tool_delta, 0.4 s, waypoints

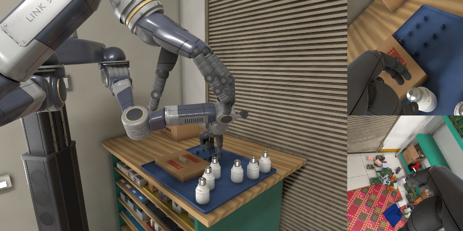R 20 75 360, 0 100 0, 98 0 -21, 96, tips 15 -12 123, 21 106 124, 4 106 125, -13 107 122, -28 104 102. L 155 393 875, 8 100 3, 37 0 -93, 38, tips 14 -21 125, 24 -74 126, 6 -74 126, -10 -40 66, -21 -39 59. Base. Camera 510, -1 25 97, 100 4 0

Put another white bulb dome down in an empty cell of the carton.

R500500500500500500500 L498499525500500500499t500500500i500500500m500500500r500500499l500500500 B500500500
